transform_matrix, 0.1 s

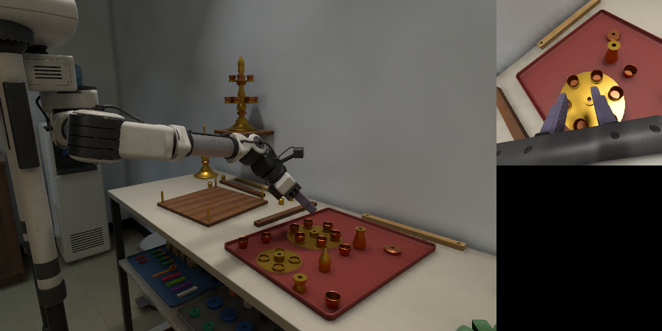R 693 -447 92, 59 -40 -71, -56 -83 0, 37. Base. Camera 58 -953 387, 62 75 -22, 77 -64 -1
matrix: 0.586 -0.561 0.585 0.693 -0.395 -0.828 -0.398 -0.447 0.708 0.002 -0.706 0.092; gripper: 0.037
base: 0.000 0.000 0.000

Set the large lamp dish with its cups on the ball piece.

matrix: 0.579 -0.570 0.583 0.690 -0.403 -0.822 -0.404 -0.464 0.709 -0.001 -0.705 0.083
